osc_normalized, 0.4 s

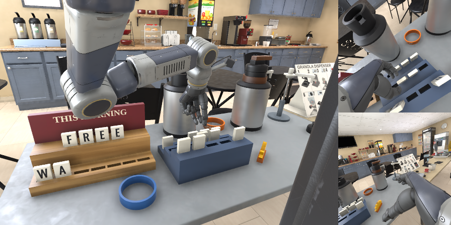R 299 -305 1049, 52 62 -58, 85 -45 28, 96, tips 15 -12 123, 21 106 124, 4 106 125, -13 107 122, -28 104 102. L 469 87 895, -21 -26 -94, -85 -43 31, 30, tips 15 -24 125, 24 -69 125, 7 -69 126, -10 -40 66, -22 -39 59. Base. Camera -141 107 1173, 91 14 -39, 16 -99 2

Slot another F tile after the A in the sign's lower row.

[-0.001, -0.002, 0.000, 0.000, 0.000, 0.000, -1.00, 0.000, 0.000, 0.000, 0.000, 0.000, 0.000, 0.000, 0.000, 0.000, 0.000, 0.000, 0.000, 0.000, 0.000, 0.000, 0.022, -0.034, -0.104, 0.007, -0.002, 0.112, 0.37, 0.000, 0.000, 0.000, 0.000, 0.000, 0.000, 0.000, 0.000, 0.000, 0.000, 0.000, 0.000, 0.000, 0.000, 0.000, 0.000, 0.000, 0.000]
